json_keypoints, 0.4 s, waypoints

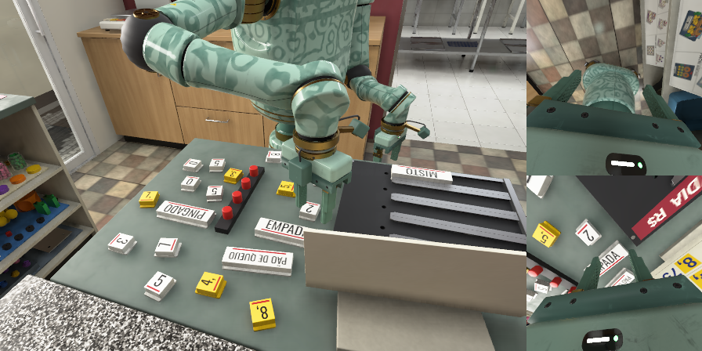R 431 -444 930, 1 0 -100, 100 -8 1, 50. L 345 44 734, 0 0 -100, 0 -100 0, 110. Base. Camera 683 -794 1312, -59 55 -58, 71 70 -6
{"right": {"points": [429.0, -443.7, 1049.6, 396.0, -440.8, 929.1, 465.5, -446.8, 930.1]}, "left": {"points": [345.3, 44.0, 853.6, 345.2, -21.0, 733.7, 345.2, 109.0, 733.6]}, "base": [0.0, 0.0, 0.000]}

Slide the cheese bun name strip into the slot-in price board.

{"right": {"points": [404.8, -533.8, 1046.7, 381.0, -510.1, 926.3, 431.8, -557.8, 927.1]}, "left": {"points": [345.4, 44.1, 853.5, 345.3, -20.9, 733.5, 345.3, 109.1, 733.5]}, "base": [0.2, 0.0, 0.000]}
